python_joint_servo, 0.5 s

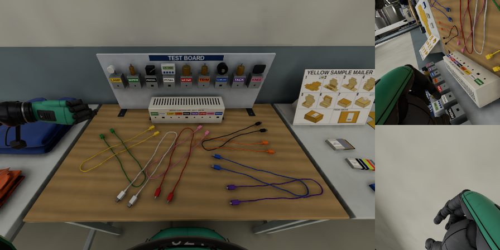R joints 67 64 -26 105 -4 4 -147, 483 -253 777, -1 68 73, 99 -11 12, 15, tips 15 26 125, 15 68 126, 6 44 75, -10 40 66, -22 39 60. L joints -1 53 20 98 116 -72 -143, 490 361 249, 88 -29 -37, 34 94 6, 15, tips 15 -25 124, 15 -67 125, 6 -44 74, -10 -40 66, -21 -39 60. Torso joints 313. Base. Head 0 43. Camera 108 0 570, 69 0 -73, 0 -100 0
right.servo_j([1.172, 1.120, -0.456, 1.839, -0.069, 0.070, -2.562])
right.gripper.move(0.015)
right.move_thumb(0.015, 0.026, 0.125)
right.move_index(0.015, 0.068, 0.126)
right.move_middle(0.006, 0.044, 0.075)
right.move_ring(-0.010, 0.040, 0.066)
right.move_little(-0.022, 0.039, 0.060)
left.servo_j([-0.013, 0.928, 0.344, 1.716, 2.025, -1.250, -2.502])
left.gripper.move(0.015)
left.move_thumb(0.015, -0.025, 0.124)
left.move_index(0.015, -0.067, 0.125)
left.move_middle(0.006, -0.044, 0.074)
left.move_ring(-0.010, -0.040, 0.066)
left.move_little(-0.021, -0.039, 0.060)
torso.move(0.313)
base.move(0.000, 0.000, 0.000)
head.move(0.000, 0.752)

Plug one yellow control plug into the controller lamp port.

right.servo_j([0.804, 1.275, -0.145, 1.997, 0.701, -0.628, -2.740])
right.gripper.move(0.014)
right.move_little(-0.021, 0.039, 0.060)
left.move_thumb(0.015, -0.026, 0.124)
left.move_index(0.015, -0.068, 0.125)
left.move_middle(0.006, -0.044, 0.073)
